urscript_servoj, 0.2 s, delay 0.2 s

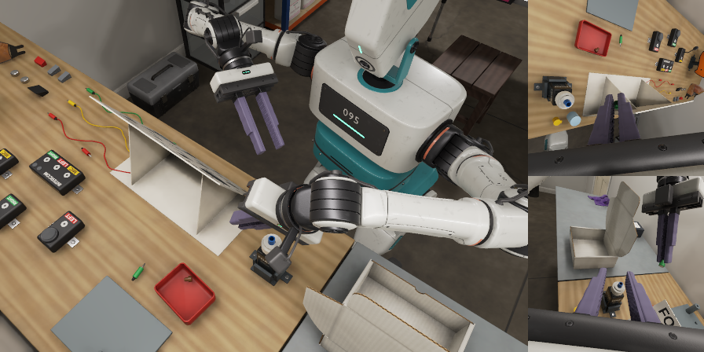R joints 105 59 -67 123 120 -52 -13, 380 -25 304, 24 85 -47, 97 -18 18, 34. L joints 131 34 -109 76 -36 72 -109, 528 70 291, 15 -61 -78, 48 -64 60, 8. Torso joints 216. Base. Camera 733 377 919, -39 -45 -80, -76 65 0
servoj([1.8373, 1.0219, -1.1752, 2.1516, 2.0935, -0.9087, -0.2351]) # right
rq_move(188) # right
servoj([2.2870, 0.5945, -1.8966, 1.3213, -0.6317, 1.2591, -1.8970]) # left
rq_move(239) # left
set_torso([0.216])
set_base([0.000, 0.000, 0.0000])

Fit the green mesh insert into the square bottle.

servoj([1.7509, 1.0222, -1.1394, 2.2075, 1.9950, -0.6455, -0.3343]) # right
servoj([2.3620, 0.7577, -1.8670, 1.4818, -0.4890, 1.2414, -1.6381]) # left
rq_move(255) # left
set_base([0.000, 0.000, 0.0004])
